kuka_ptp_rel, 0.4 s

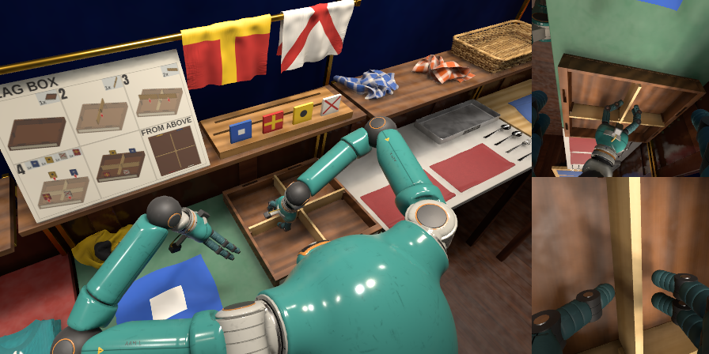R joints 105 48 -101 121 59 -66 105, 443 -75 834, 35 4 -94, 94 -1 35, 33, tips 0 -14 145, 12 36 146, -12 37 146. L joints 49 74 -8 135 102 -85 -101, 360 177 1024, 15 -49 -86, 98 21 5, 126, tips 0 75 145, 12 -74 147, -12 -74 147. Torso joints 451. Base. Camera -166 324 1795, 61 -34 -71, -48 -88 2

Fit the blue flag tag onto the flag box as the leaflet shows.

R: PTP_REL {A1 6.09, A2 2.97, A3 4.11, A4 4.20, A5 8.24, A6 -3.82, A7 -1.05}
R: GRIP(33.2)
